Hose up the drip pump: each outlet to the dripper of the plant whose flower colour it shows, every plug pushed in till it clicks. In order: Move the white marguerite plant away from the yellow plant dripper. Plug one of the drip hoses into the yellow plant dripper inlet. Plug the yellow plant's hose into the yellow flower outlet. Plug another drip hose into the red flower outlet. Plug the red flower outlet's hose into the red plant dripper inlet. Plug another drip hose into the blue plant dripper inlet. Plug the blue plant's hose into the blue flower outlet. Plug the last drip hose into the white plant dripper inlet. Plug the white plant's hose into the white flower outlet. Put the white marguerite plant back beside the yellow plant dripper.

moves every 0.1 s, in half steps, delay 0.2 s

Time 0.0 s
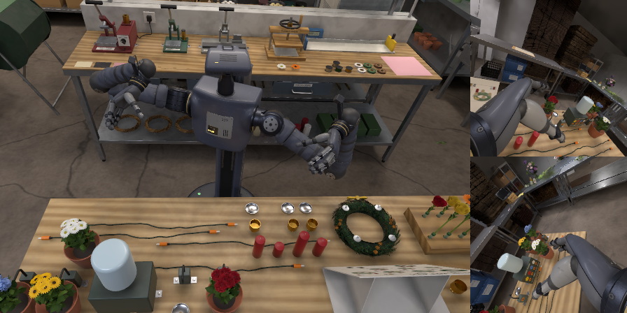C545 R414676464529542414405524480096t515488623i521606624m504606625r487607622l472604602e365691544 L567670426411540478484520597096t515512623i521394624m504394625r487393622l472396602e621735474

hold
R500496500 L500496500
R500488500e500488500 L500488500e500488500
R500474500e500474500 L500474500e498476500
R500462500e500462502 L500462500e498464500
R500454502e500456500 L500454502e502454500
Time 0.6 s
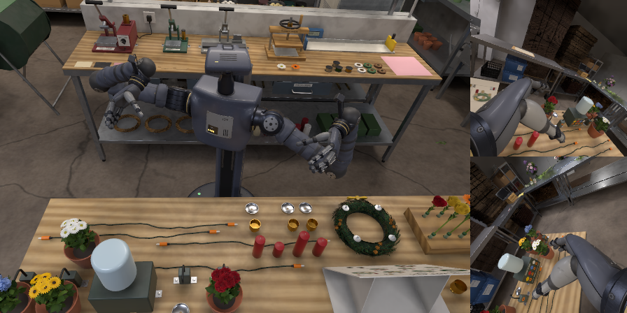C545 R414672464529542414405524480096t515488623i521606624m504606625r487607622l472604602e365688544 L567666426411540478484520597096t515512623i521394624m504394625r487393622l472396602e621732474

R500448502e502454496 L500448502e506446502
R500452500e500456496 L500452500e504450502
R500456500e500456498 L500454500e502454500
R500458500e500458500 L500456500e500458500
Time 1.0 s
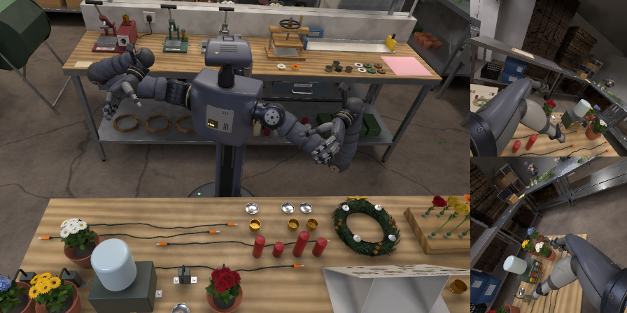C545 R414663464529542414405524480096t515488623i521606624m504606625r487607622l472604602e365679544 L567657427411540478484519597096t515512623i521394624m504394625r487393622l472396602e622721474

R500460500e500460502 L500460500e498462500
R500460500e500460502 L500462500e498462500
R500460500e500460500 L500460500e500460500
R500460500e500460500 L500458500e500460500
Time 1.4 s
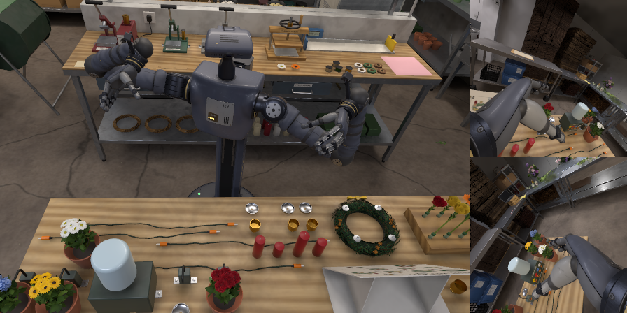C545 R414653464529542414405524480096t515488623i521606624m504606625r487607622l472604602e365669544 L567647426411540478484519597096t515512623i521394624m504394625r487393622l472396602e622712474

R500460500e500460500 L500460500e498460500
R500458500e500458500 L500460500e498460500
R500458500e500458500 L500458500e500458500
R500458500e500458500 L500458500e500458500
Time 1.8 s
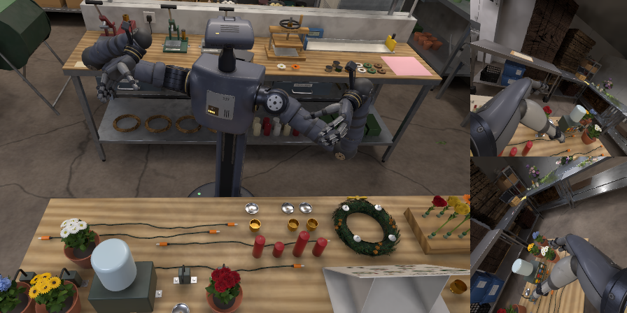C545 R414645464529542414405524480096t515488623i521606624m504606625r487607622l472604602e365661544 L567639426411540478484519597096t515512623i521394624m504394625r487393622l472396602e622703474

R500460500e500460502 L500460502e498460500
R500466500e498462504 L500466502e496468498
R500478502e498470506 L500478500e494480498
R500490502 L500490498e496490498
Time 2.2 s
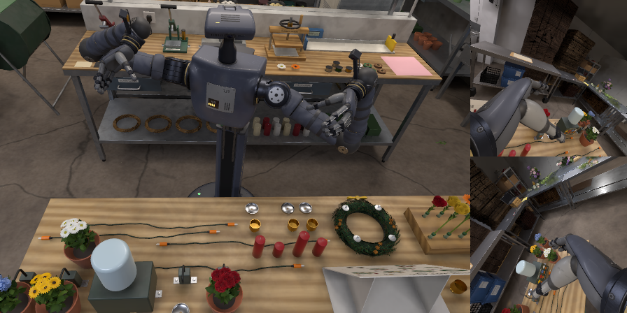C545 R414637464529542414405524480096t515488623i521606624m504606625r487607622l472604602e365652544 L567631427411540478484520597096t515512623i521394624m504394625r487393622l472396602e621695474

hold
hold
hold
R500498500 L500498502
